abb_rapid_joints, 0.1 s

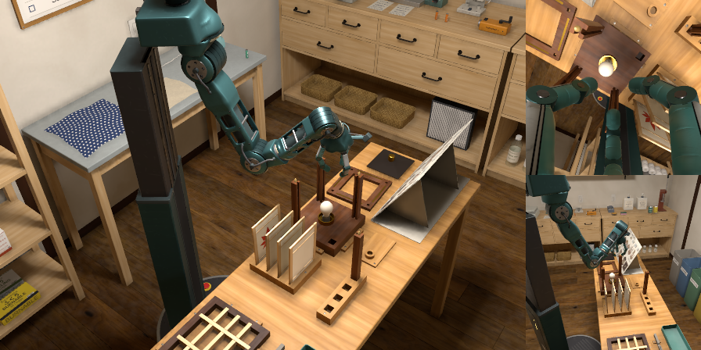R joints 16 18 118 45 -111 134, 464 -24 303, 6 5 -100, -56 -83 -7, 43, tips 0 -30 153, 25 15 152, -26 15 152. Torso joints 841. Base. Camera 342 -1400 1407, -6 77 -63, 100 4 -5
MoveAbsJ [15.6,18.1,118.5,44.6,-111.1,134.4], vmax, fine, tool0;
g_MoveTo 42.6;
Set_thumb [0.0,-29.8,152.7];
Set_index [25.3,14.6,152.3];
Set_middle [-25.8,14.9,152.2];
Set_torso [841.0];
Set_base [0.0,0.0,0.0];

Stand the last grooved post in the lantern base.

MoveAbsJ [23.2,22.0,112.7,43.1,-109.9,133.3], vmax, fine, tool0;
g_MoveTo 42.8;
Set_thumb [0.0,-30.0,152.7];
Set_index [25.1,14.3,152.3];
Set_middle [-25.9,14.7,152.2];
